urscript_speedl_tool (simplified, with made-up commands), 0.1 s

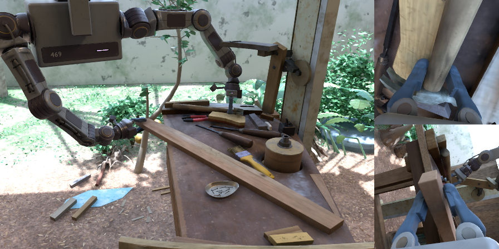R -177 575 1270, 74 -1 67, 0 -100 -1, 19. L 200 548 1357, -7 90 -43, 16 43 89, 23. Base. Camera 585, 1 41 91, 100 -2 0

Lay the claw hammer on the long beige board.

right: speedl(in_tool([0.000, 0.000, 0.000, 0.00, 0.00, 0.00]), a=5)
right: rq_move(255)
left: speedl(in_tool([0.000, 0.000, 0.000, 0.00, 0.00, 0.00]), a=5)
left: rq_move(255)
set_base([0.000, 0.000, 0.00])
